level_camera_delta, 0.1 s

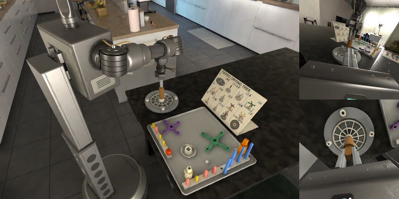R 47 789 1120, 0 100 0, 4 0 -100, 18. L -186 765 1267, 88 0 -47, -47 0 -88, 0. Base. Camera 1753, -3 64 77, 100 5 0

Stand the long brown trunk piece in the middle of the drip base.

R500501500500500500526 L500500500500500500501 B500500500
